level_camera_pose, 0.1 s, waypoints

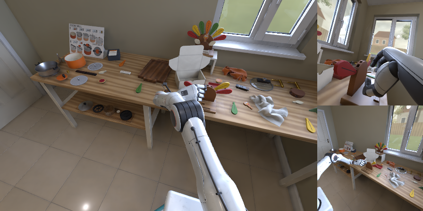R 283 671 751, 71 57 40, 67 -72 -18, 30, tips 23 31 156, 23 102 158, 9 62 105, -14 57 94, -30 55 85. Base. Camera 1599, 0 72 69, 100 0 0
R571668438571557540567428482030t500500500i500500500m500500500r500500500l500500500 B500500500

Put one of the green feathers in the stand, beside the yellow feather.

R580669435565568533575438479030l500501499 B501500500
